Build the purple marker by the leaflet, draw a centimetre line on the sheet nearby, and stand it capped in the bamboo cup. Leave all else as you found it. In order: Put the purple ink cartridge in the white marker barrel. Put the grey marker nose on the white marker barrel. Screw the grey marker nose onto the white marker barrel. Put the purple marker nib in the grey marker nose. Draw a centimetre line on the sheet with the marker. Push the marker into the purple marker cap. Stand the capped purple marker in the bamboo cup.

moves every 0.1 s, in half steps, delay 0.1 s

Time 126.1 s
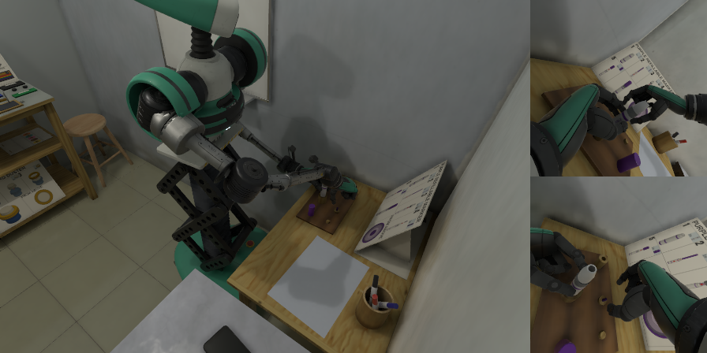C542 R574710454504600502590496544027t515518624i515576626m506544574r490540566l478539559e487634394 L561709470525500403403500475014t515471625i524441626m506441626r490457556l478458551e461669541

hold
R497524500t500506500i500494500
R497548500
R497556500i500494500
R500546500t500504500i500494500
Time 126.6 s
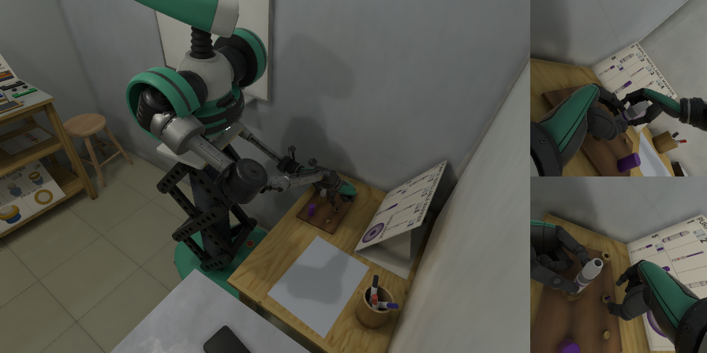C542 R573717454504600502590496544020t515522624i516571626m506544574r490540566l478539559e487637397 L561709470525500403403500475014t515471625i524441626m506441626r490457556l478458551e461669541

R500528500t500504500i500494500
Rt500504500i500494500
Rt500504500i500494500
Rt500505500i500494500
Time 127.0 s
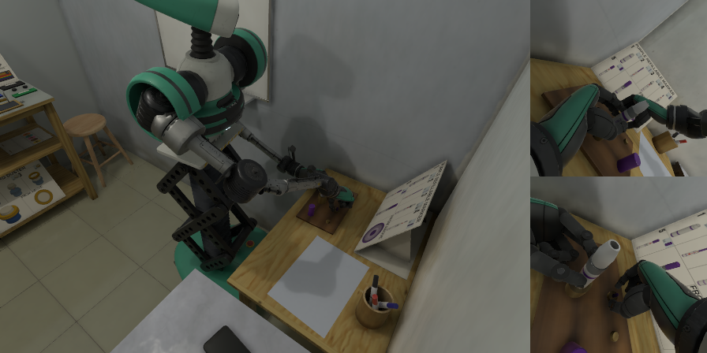C542 R573722454504600502590496544012t515527624i516564626m506544574r490540566l478539559e486639399 L561709470525500403403500475014t515471625i524441626m506441626r490457556l478458551e461669541

Rt500505500i501493500
Rt500505500i501493500
Rt500505500i501493500
Rt499505500i500493499
